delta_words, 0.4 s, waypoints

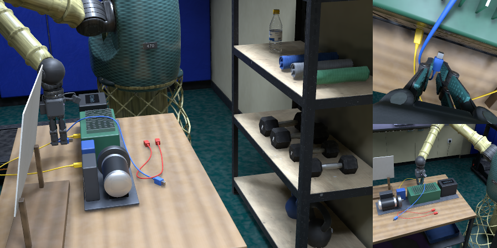R -447 662 1657, 0 100 0, 20 0 -98, 18. Base. Camera 1530, -1 35 94, 100 3 0

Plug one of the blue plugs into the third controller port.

R right 13 down 4 away 9 tipright 1 close 10 B500500500
